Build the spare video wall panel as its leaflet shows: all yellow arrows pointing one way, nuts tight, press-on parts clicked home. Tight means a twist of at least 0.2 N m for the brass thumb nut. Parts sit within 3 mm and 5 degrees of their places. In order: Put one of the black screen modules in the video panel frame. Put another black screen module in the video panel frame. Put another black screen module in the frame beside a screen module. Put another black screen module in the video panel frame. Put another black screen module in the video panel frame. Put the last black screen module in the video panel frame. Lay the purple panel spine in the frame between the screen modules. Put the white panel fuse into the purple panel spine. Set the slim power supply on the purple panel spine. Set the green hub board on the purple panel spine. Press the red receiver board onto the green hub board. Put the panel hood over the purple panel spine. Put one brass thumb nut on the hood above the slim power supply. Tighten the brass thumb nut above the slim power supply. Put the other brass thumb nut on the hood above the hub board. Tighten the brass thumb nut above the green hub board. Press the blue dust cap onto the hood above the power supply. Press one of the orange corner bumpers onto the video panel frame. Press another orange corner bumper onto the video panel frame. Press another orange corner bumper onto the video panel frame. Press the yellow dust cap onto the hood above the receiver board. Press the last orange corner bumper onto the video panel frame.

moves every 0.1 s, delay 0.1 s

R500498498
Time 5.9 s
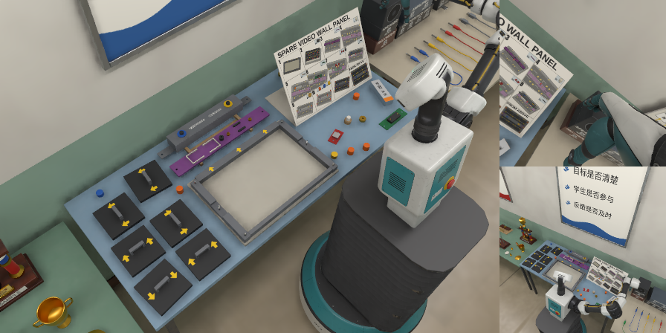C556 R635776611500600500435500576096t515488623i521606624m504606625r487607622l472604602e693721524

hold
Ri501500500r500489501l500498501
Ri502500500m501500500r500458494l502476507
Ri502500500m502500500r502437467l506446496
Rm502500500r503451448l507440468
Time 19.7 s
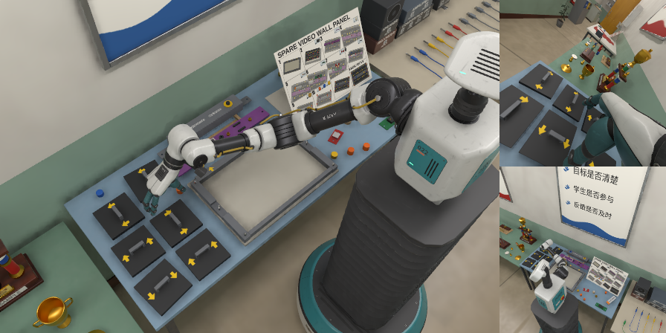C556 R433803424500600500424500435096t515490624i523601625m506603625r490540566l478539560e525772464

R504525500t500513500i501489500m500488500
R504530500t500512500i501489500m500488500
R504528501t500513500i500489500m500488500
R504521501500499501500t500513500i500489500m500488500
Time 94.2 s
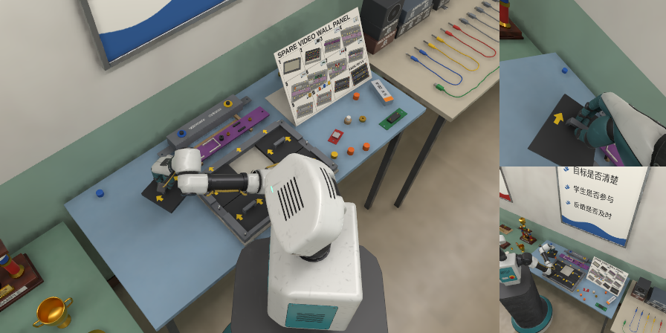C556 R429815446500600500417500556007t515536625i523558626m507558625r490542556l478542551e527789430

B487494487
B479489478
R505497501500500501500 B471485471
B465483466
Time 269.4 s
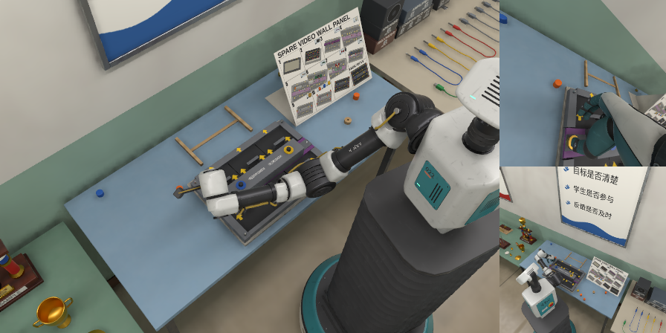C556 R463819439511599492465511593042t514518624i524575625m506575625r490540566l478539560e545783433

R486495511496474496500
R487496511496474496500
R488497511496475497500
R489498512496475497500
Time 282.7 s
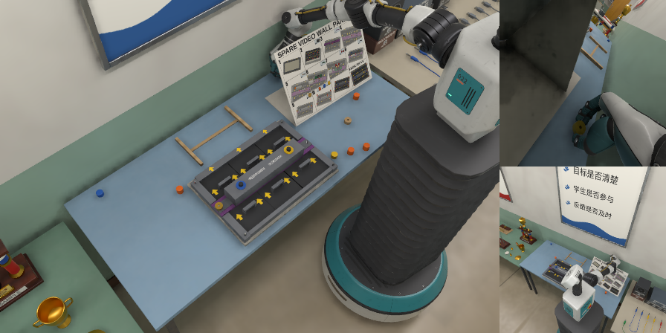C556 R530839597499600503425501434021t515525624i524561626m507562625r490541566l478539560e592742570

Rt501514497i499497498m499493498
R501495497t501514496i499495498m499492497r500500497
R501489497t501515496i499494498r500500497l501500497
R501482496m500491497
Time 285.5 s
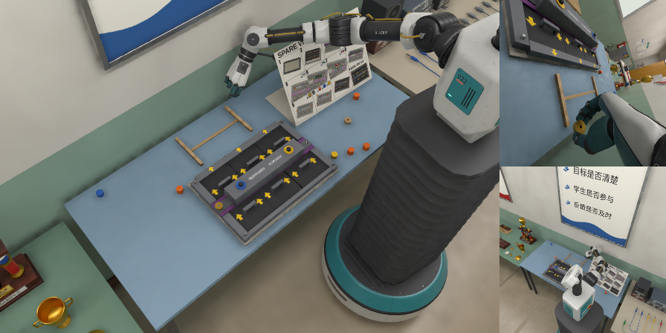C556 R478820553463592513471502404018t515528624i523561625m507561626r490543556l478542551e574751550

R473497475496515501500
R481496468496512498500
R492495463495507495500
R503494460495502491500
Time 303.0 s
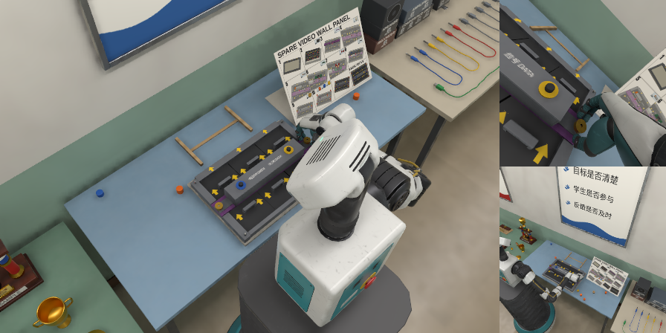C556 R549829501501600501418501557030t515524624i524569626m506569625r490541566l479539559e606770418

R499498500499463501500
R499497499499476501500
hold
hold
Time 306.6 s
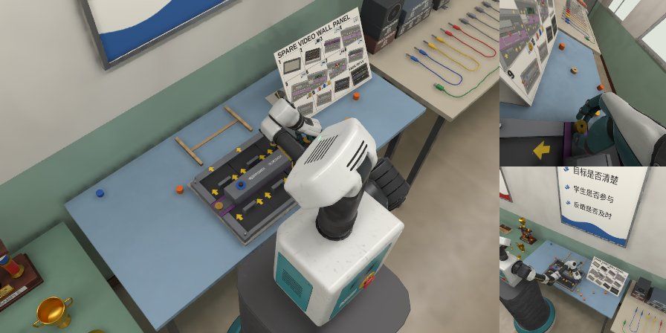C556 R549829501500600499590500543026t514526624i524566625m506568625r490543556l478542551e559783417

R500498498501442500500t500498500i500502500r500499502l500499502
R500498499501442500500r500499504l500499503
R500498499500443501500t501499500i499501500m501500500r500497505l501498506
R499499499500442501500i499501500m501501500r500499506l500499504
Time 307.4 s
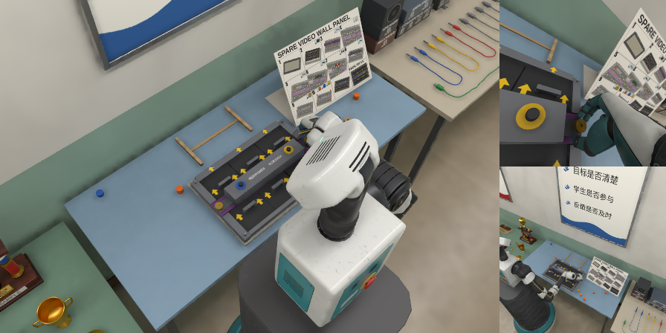C556 R549829501501600500454501589030t515524624i523569625m507569625r490541565l478540558e602777411

R499498500500459501500l501500501
R499498500500460501500r500500501
R500498500500460501500l500499501
R500497500499461501500l500499501
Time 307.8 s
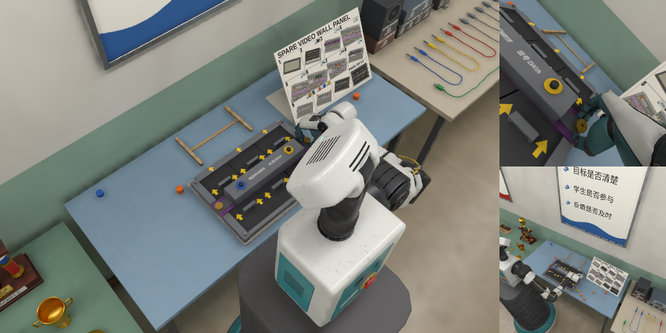C556 R549829501501600501412501548030t515524624i523569625m507569625r490540566l479540559e606769420

R499497500499472501500
hold
R499498499
R499497499500500501500
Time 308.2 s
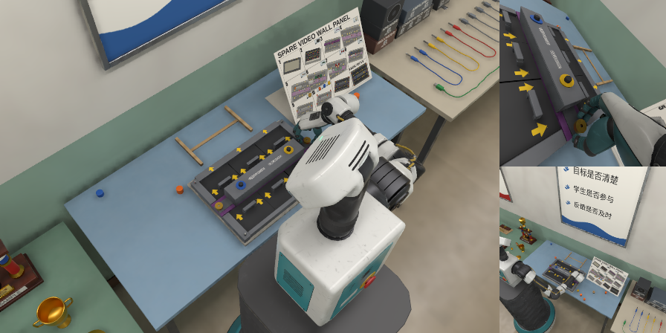C556 R549829501500600500403500525030t515524624i523569625m507569625r490540566l479539560e603767424

hold
R500498499500500500500
Rt500504500i500496500m500496500
hold
R500499499500502499500t500504500i500496500m500496500
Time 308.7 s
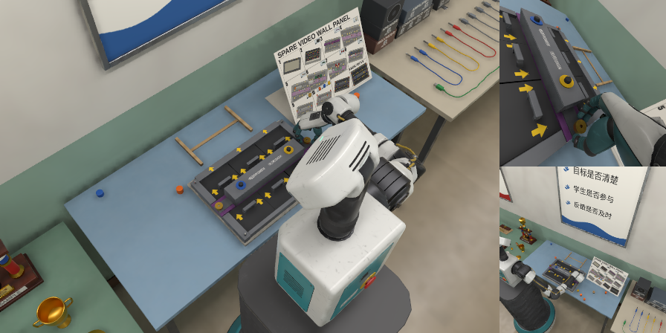C556 R549829501500600500403500525026t515526624i523567625m507567625r490540566l479539560e603767425

R499499499500505499500t500504500i500495500m500496500
R499499499500511500500t500498500i501500500m500496500
R500499499500523500500t500501500i500499500m500498500
R500499498500534499500t501512497i499495499m499497499r500500498l500500499
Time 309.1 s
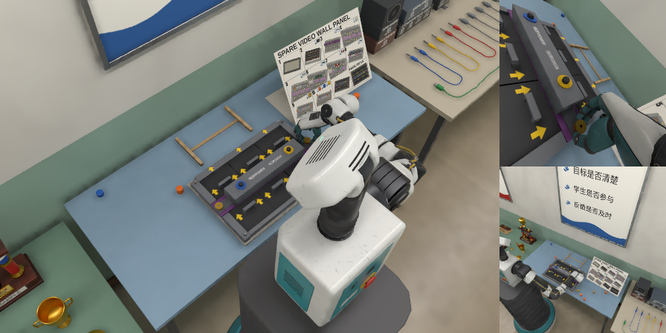C556 R549829501500600500407500537022t515527624i524565625m507563625r490540566l479539560e605768422

R499498498500539500500t502522493i498489497m499492496r500500497l501500497
R499498498501540500500t503526490i498487495m499488494r500500497
R498498499501541500500t504525491i498487495r500500497l501501497
R498498499501545500500i498486495m500487494r500500497
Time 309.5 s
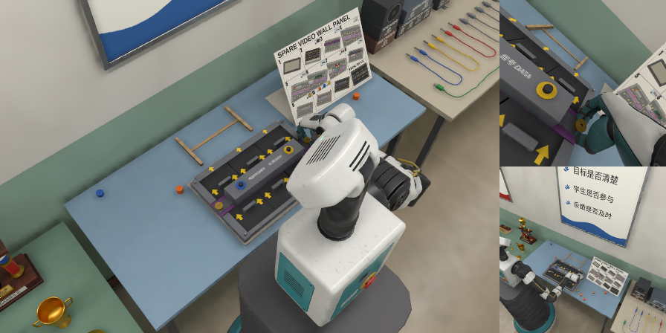C556 R549829501500600499440501580017t514531623i524564625m506563625r490540563l479539557e604775412

R498498500501550500500m500488495r500500497l500500498
R499498500501554499500t505525491r500500497l500500498
R499498500500557499500
R498498500500558499500r500501497l500501498
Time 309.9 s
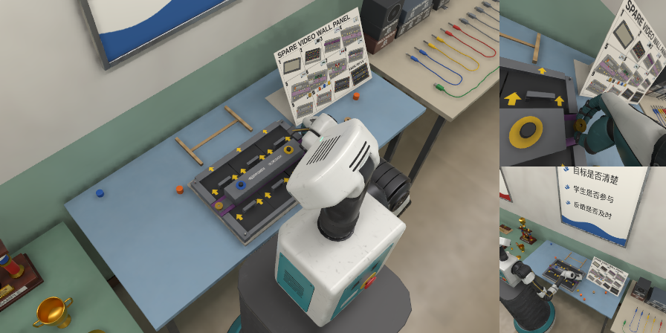C556 R549829501500600500509500600017t514530624i524563625m507562624r490540560l479540554e585785407

R498498500500559499500
R499498500500558499500
R499498500500558499500r499501499l500501498
R499498500500558499500
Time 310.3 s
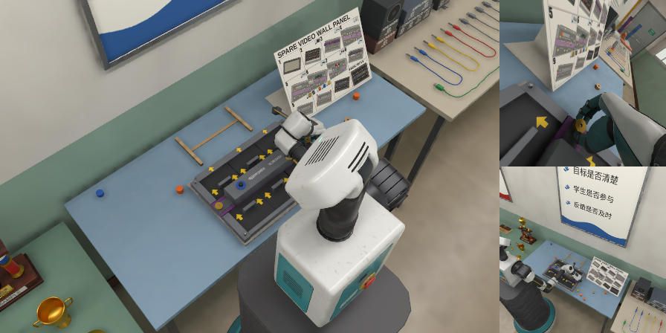C556 R549829501499600500580501560017t514530624i524563625m507562624r490541557l479540552e562784414

R499498500500559499500
R499498500499548499500r500501499
R500497500499525499500
R500497499
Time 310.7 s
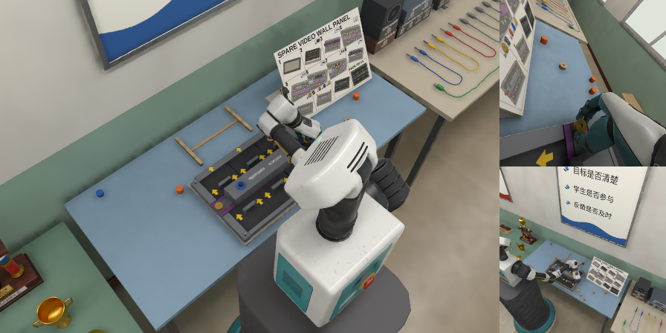C556 R548829501500600500600500492017t513530624i524563625m506562625r490542556l478541551e550774427

hold
hold
R500498499500495500500t503515496i499493498m499494498
R500498500500487500500t500501500i500499500m500499500
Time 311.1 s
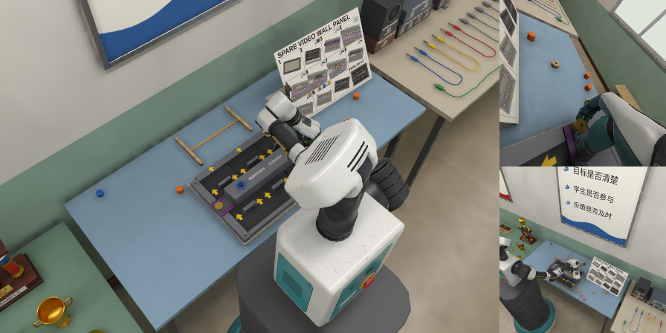C556 R548829501500600500599500490017t513530624i524563625m506562625r490543556l478541551e550774427

R500498500499469500500t500498500i500502500m500502500
R500498500499452500500t499497500i500504500m501504500
R500499498500444500500t500496500i500504500m500504500
R500498498500443500500m500503500
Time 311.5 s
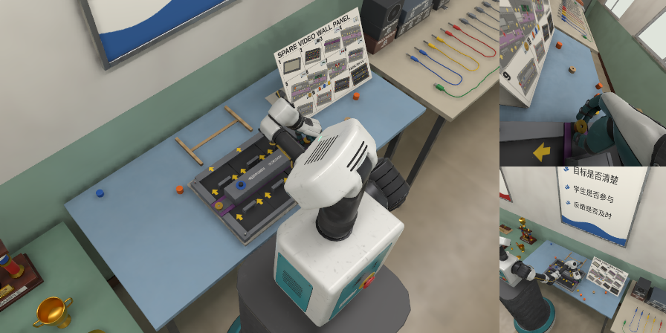C556 R549829501500600499592500540024t513527624i524566625m507566625r490543556l478541551e561784415

R500498498500443500500r500500501
R500498499500442500500t501499500i500501500m500501500r500498503l501498502
R499499499500443501500m500501500r500498506l500498505
R499498499500443501500t501500500r500499504l500499504
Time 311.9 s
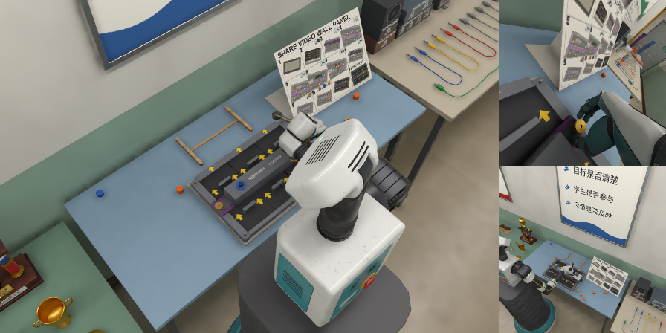C556 R549829501501600499533500595029t514524624i524568625m506568625r490541558l479540552e583786407

R499498499500444501500t501500500m500501500l500500503
R499498499500447501500i500501500r500500502l500501503
R499498499500453501500
R500498499499457501500r500500502l500500502
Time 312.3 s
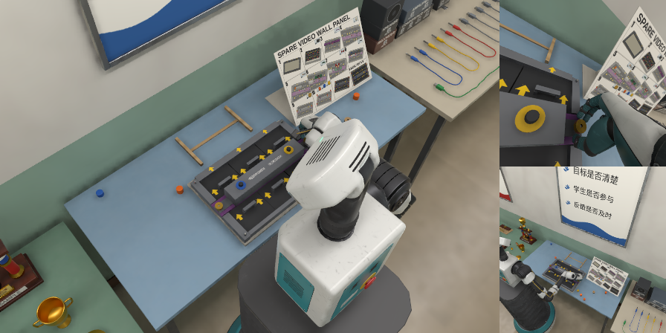C556 R549829501501600500456500590030t515524624i524569625m506569625r490541562l478540557e602777411

R500499500499460501500r500500502
R500498500499461501500r500500502l501500501
R500498500499461501500r500500502l501500501
R499498500499463501500
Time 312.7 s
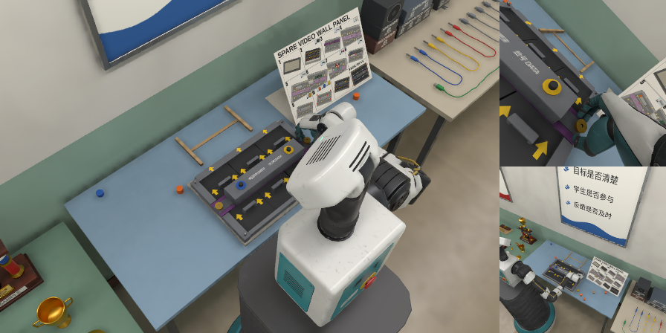C556 R549829501501600500414501551030t515524624i524569625m506569625r490541565l478540559e606769421

R499497500499476501500l500499501
R499497499500491501500
R499498499500498500500
hold
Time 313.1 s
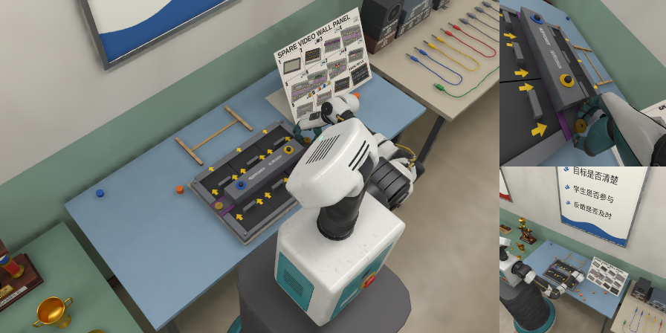C556 R549829501500600500403500524030t515524624i524569625m506569625r490540566l478539560e603767425

R500498499
Rt500504500i500495500m500495500
R500498499499501500500
R499498499499503501500t500504500i499495500m500495500
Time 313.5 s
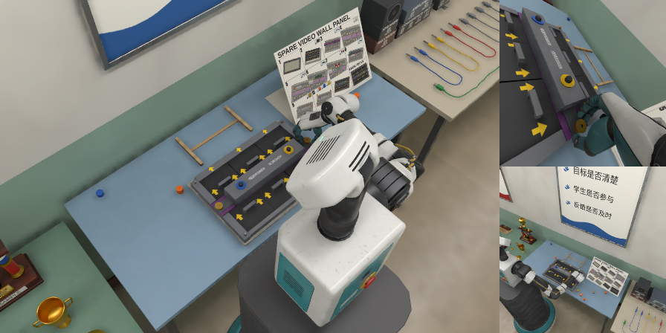C556 R549829501500600500403500524025t515526624i524567625m506567625r490540566l478539560e603767425

R499498499500506501500t500504500i499495500m500495500
R500498499500515500500i499498499m500498499
R500498499500527499500t502513496i499494498m500494497r500500498l501500498
R500499499500536499500t503523492i499490496m499490495r500500497
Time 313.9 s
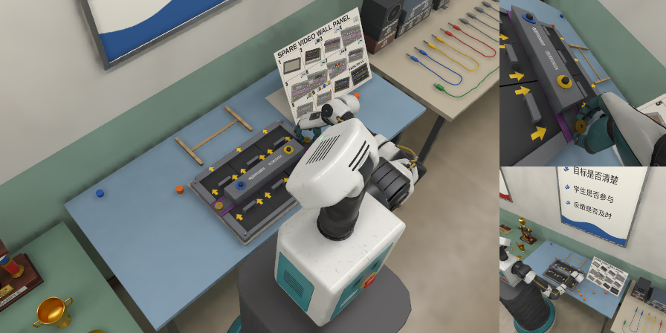C556 R549829501500600499408500540021t514528625i524564625m506565626r490540566l478539560e606768421

R499498499501539500500t503521493r500500497l501500497
R499498499501541500500i498489496m499489495r500500497
R499498499501542500500t503523491i497488496m500488495r500500497l501500497
R499498500500546499500r500500497
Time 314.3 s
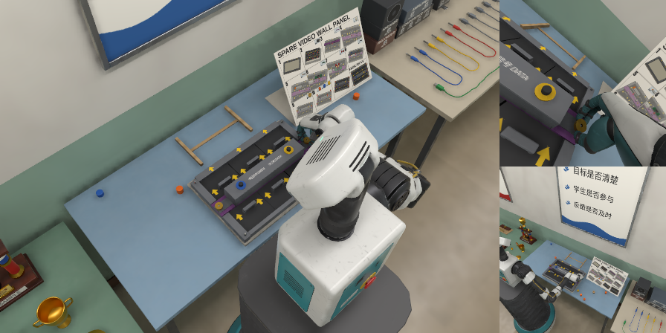C556 R549829501500600499444500583017t515531624i524563625m505563624r490540562l479539556e603776411

R499498500500551499500r500500497l500500498
R499498500500555499500i498487496r500501497l500500498
R499498500500558499500
R499498500500559499500r500501498l500501498
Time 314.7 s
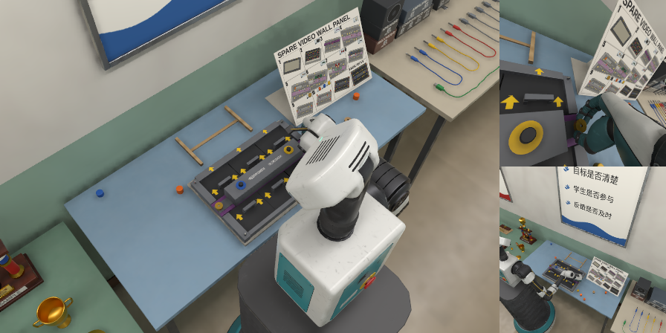C556 R549829501499600499515501599017t515531624i524563625m506563624r490541558l479539553e583786407

R499498500500559499500
R500498500499558499500
R500498500499558499500m500490496r499501499l500501499
R500498499499559499500
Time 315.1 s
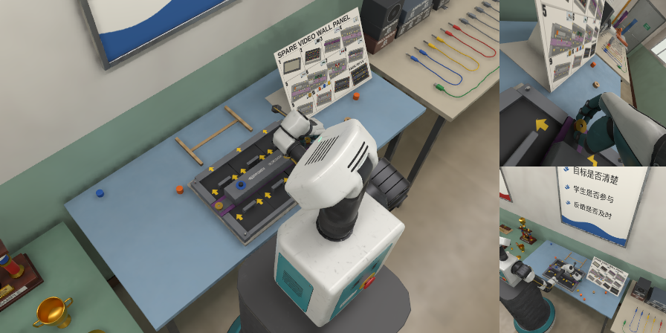C556 R549829501499600500584501555017t514530624i524562625m506563624r490541557l479540552e561783416

R500498499499558499500
R500498499499541499500
R500497498499519499500
hold
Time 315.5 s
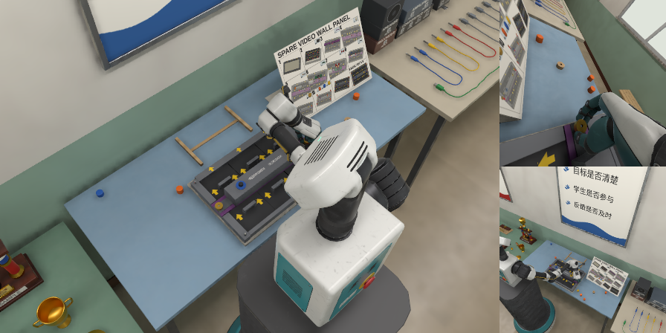C556 R549829501500600501599500490017t513530623i524562625m506563625r490542556l478541551e549774427

R500498498
hold
hold
R500498499499495500500t504516495i498493497m500493497r500501500l500501500
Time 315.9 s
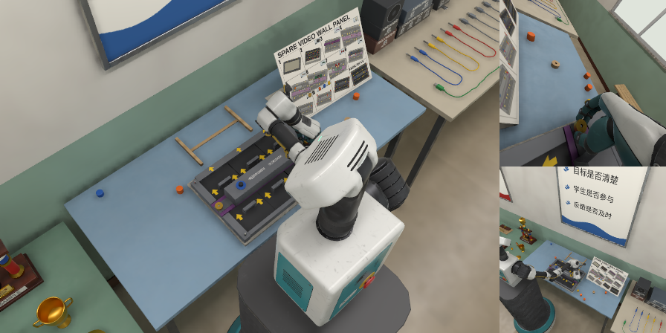C556 R549829501500600500599500489017t513530623i524562625m506563625r490542556l478541551e549773428

R500498499499487500500t501504499i500498499m500498499r500501500l500501500
R500498499500469501500t500498500i500501500m500501500r500499500l500499500
R500498499501453501500t499497500i500503500m500503500r500499500l500499500
R500498499501444501500t499496500i500504500m500504500
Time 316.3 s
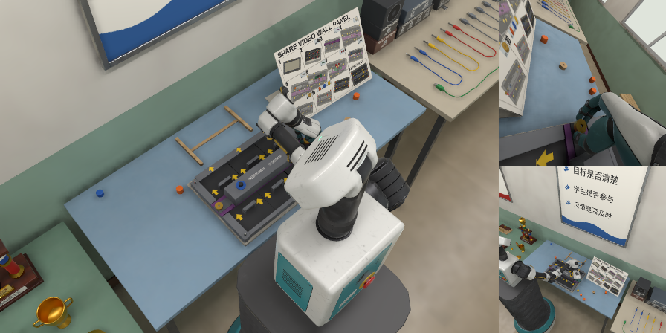C556 R549829501500600499598501520021t514528624i524564625m506565625r490542556l478541551e556781419

R500498498500442500500
R501498498500442500500
R500499499501443501500t501499500i500502500r500499502l501499502
R500499499501444501500r500499506l501499505
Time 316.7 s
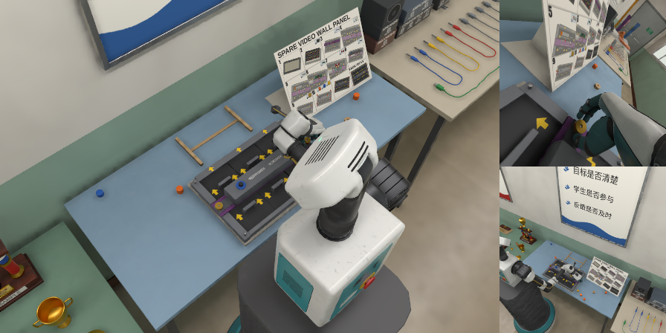C556 R549829501500600499551501586028t513525624i524567625m506568625r490541556l478541551e577786408

R499498499500443501500m500501500r500499505
R499498499500445501500
R499498499500447501500t501499501r500500502l500500502
R499498499500452501500r500500502
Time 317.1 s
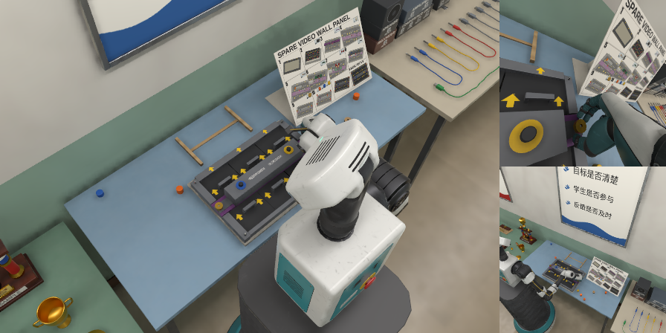C556 R549829501501600499473501596029t514525624i524569625m506569625r490540562l478540556e599779409

R499498500500457502500r500500502l500500502
R500499500499460502500r500500502
R500498500499461501500r500500502l501500502
R500498500499461501500r500500502
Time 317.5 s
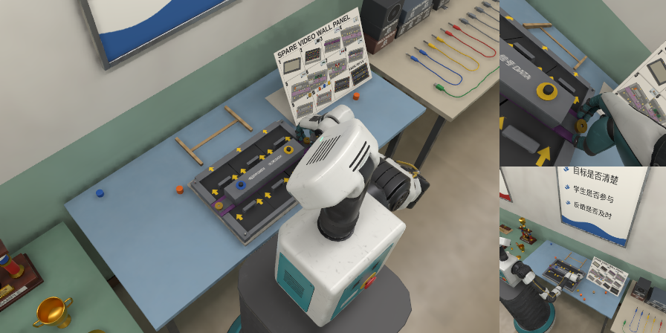C556 R549829500501600500422501562030t515524625i524569625m506569625r490540564l478539558e606770418

R500498500499464501500
R499497500500477501500
R499497500500491501500
hold
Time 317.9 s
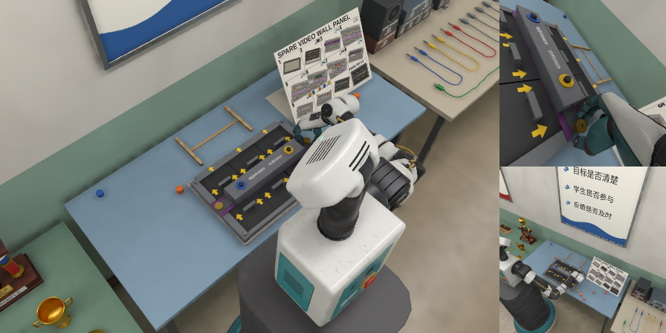C556 R549829501500600500403500525030t515524625i524569625m506569625r490540566l479539560e603767425

hold
hold
R500498499500501500500t500506500i499491501m500496501
R499498499500502500500
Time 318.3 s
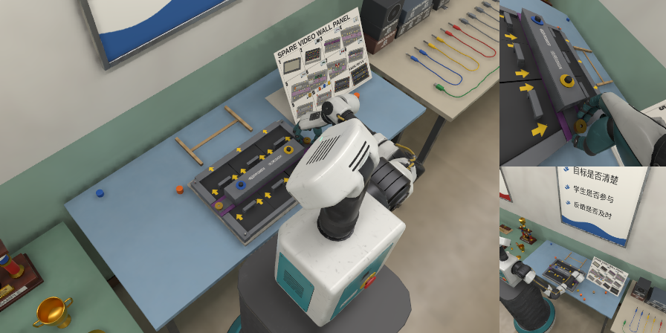C556 R549829501500600500403500524030t515524625i524568625m506569625r490540566l479539560e603767425

R499498499500504500500t500506500i500495500m500495500
R499498499500509500500t500500499i500499499m500494499
R500499499500521499500t501511497i499492498m500495498r500500499l500500499
R500499499500533499500t502521493i498487496m500493496r500500497l500500497
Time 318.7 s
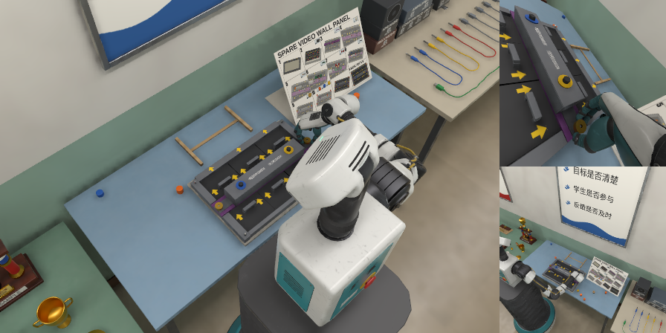C556 R549829501500600499406500534021t515527625i524563626m506563626r490540566l479539560e605768422

R500499498500539500500t503528490i497484495m499489495
R499499499500540500500r500500497l501500497
R499498500500540500500m500488495r500500497
R500498500501543499500t505526491m500488495l501501498
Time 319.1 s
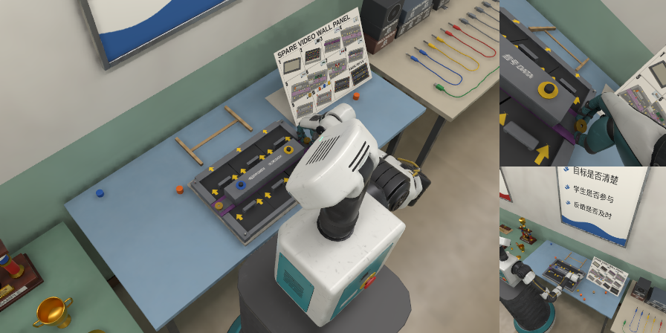C556 R549829501500600499438501579017t514530624i524561626m505563625r490540562l479539556e604775413

R500499500501549499500r500500497l500500498
R500499499500554499500t505524492m499489496l500500498
R500499500500556499500t504523492i498486495m500490496r500501497l500500498
R500499500500558498500t504521493i498486495l500501498
